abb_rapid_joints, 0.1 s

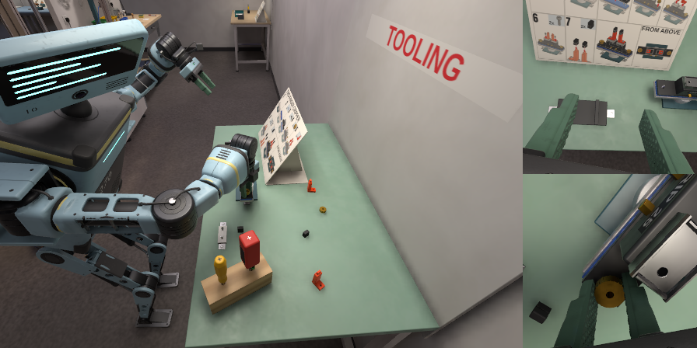R joints 109 7 -83 69 -98 94 -81, 563 -6 931, 1 -1 -100, 60 80 0, 24. L joints 114 80 -46 131 -90 92 42, 427 350 1186, 65 -10 -76, -15 -99 0, 58. Torso joints 421. Base. Camera 569 -654 1590, 6 75 -66, 100 -7 1
T_ROB_R: MoveAbsJ [109.1,6.7,-82.8,69.4,-98.4,94.1,-81.0], vmax, fine, tool0;
T_ROB_R: g_MoveTo 24.1;
T_ROB_L: MoveAbsJ [113.6,80.0,-45.9,130.6,-89.7,92.1,41.7], vmax, fine, tool0;
T_ROB_L: g_MoveTo 57.8;
Set_torso [420.7];
Set_base [0.0,0.0,0.0];

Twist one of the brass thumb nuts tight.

T_ROB_R: MoveAbsJ [108.1,6.7,-81.4,69.9,-99.9,94.7,-54.8], vmax, fine, tool0;
T_ROB_R: g_MoveTo 18.1;
T_ROB_L: MoveAbsJ [113.4,80.2,-46.0,130.7,-89.8,91.9,41.7], vmax, fine, tool0;
Set_base [0.2,-0.1,0.0];
